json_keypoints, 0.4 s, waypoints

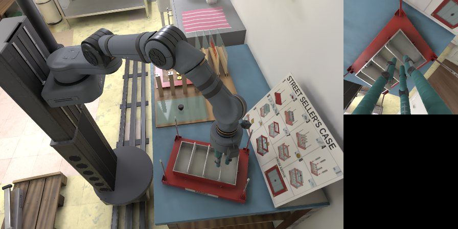R 584 -319 101, 0 -2 -100, 93 -36 0, 26. Base. Camera 444 -698 875, -3 63 -77, 99 -8 -10
{"arm": {"points": [584.7, -316.7, 221.2, 562.8, -310.4, 101.2, 605.9, -326.9, 101.3]}, "base": [0.0, 0.0, 0.000]}

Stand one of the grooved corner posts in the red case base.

{"arm": {"points": [583.7, -300.2, 260.3, 550.9, -294.7, 140.6, 613.5, -308.9, 140.0]}, "base": [0.0, 0.1, 0.000]}
